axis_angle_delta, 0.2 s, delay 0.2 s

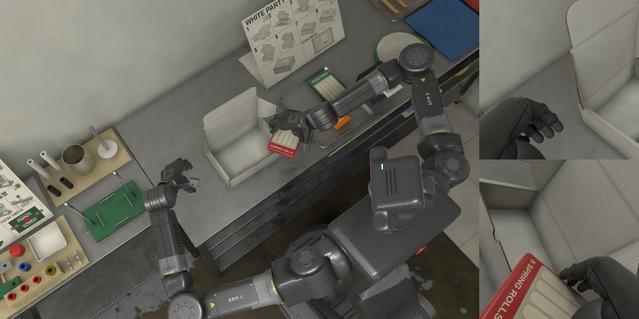R 443 -55 946, 3 -8 -100, 85 52 -1, 96, tips 16 -6 125, 21 106 124, 5 105 125, -13 104 121, -28 105 102. L 488 314 1003, -10 -33 -94, -93 38 -3, 64, tips 15 -7 124, 21 -86 125, 4 -86 126, -12 -86 121, -28 -89 109. Base. Camera -43 423 2261, 36 -20 -91, -58 -81 -5

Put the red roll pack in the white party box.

right position: 2.8 6.8 -0.2; rotation: -0.01 -0.02 -1.00 17.7; gripper: 8.2; thumb: 0.0 1.1 0.2; index: 0.0 -0.3 0.2; middle: 0.0 -0.5 0.1; ring: 0.0 0.0 0.0; little: 0.0 0.1 0.0
left position: 0.0 0.0 0.0; gripper: 6.4; thumb: 0.0 0.0 0.0; index: 0.0 0.0 0.0; middle: 0.0 0.0 0.0; ring: 0.0 0.0 0.0; little: 0.0 0.0 0.0
base: 0.0 0.0 0.0
